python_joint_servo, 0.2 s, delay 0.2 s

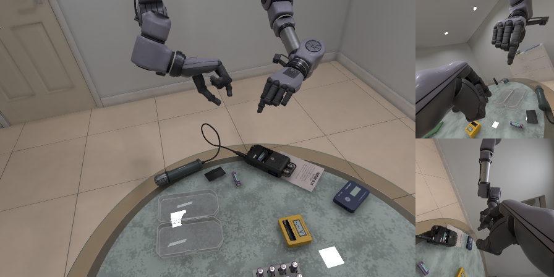R joints 4 5 105 64 -88 -107, 457 -109 258, 47 39 -79, -33 91 26, 14, tips 15 26 124, 22 67 126, 5 43 75, -11 40 66, -27 37 59. L joints 4 -6 64 -96 50 83, 496 -10 215, 29 -58 -76, -56 54 -62, 0, tips 21 -44 80, 20 -47 125, 5 -43 75, -11 -40 66, -27 -38 60. Torso joints 645. Base. Camera 1055 -246 676, -73 10 -68, 22 97 -9
right.servo_j([0.065, 0.082, 1.825, 1.119, -1.535, -1.863])
right.gripper.move(0.014)
right.move_thumb(0.015, 0.026, 0.124)
right.move_index(0.022, 0.067, 0.126)
right.move_middle(0.005, 0.043, 0.075)
right.move_ring(-0.011, 0.040, 0.066)
right.move_little(-0.027, 0.037, 0.059)
left.servo_j([0.071, -0.106, 1.125, -1.681, 0.867, 1.455])
left.gripper.move(0.000)
left.move_thumb(0.021, -0.044, 0.080)
left.move_index(0.020, -0.047, 0.125)
left.move_middle(0.005, -0.043, 0.075)
left.move_ring(-0.011, -0.040, 0.066)
left.move_little(-0.027, -0.038, 0.060)
torso.move(0.645)
base.move(0.000, 0.000, 0.000)

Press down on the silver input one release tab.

right.servo_j([0.093, 0.075, 1.776, 1.172, -1.602, -2.025])
right.move_ring(-0.011, 0.040, 0.067)
left.servo_j([0.116, -0.131, 1.153, -1.888, 0.994, 1.633])
left.move_thumb(0.021, -0.045, 0.080)
left.move_index(0.021, -0.047, 0.125)
left.move_ring(-0.011, -0.040, 0.067)
left.move_little(-0.027, -0.037, 0.061)
